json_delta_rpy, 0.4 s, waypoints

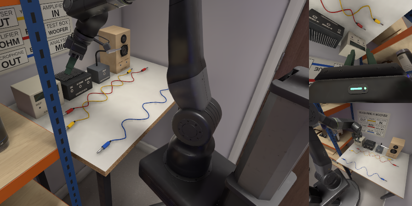R 540 176 204, 23 41 -88, -88 48 0, 34. Camera -209 439 573, 59 -57 -56, -66 -75 7

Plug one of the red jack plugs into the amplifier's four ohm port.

{"arm": {"position": {"x": 0.4, "y": 0.5, "z": -96.8}}}
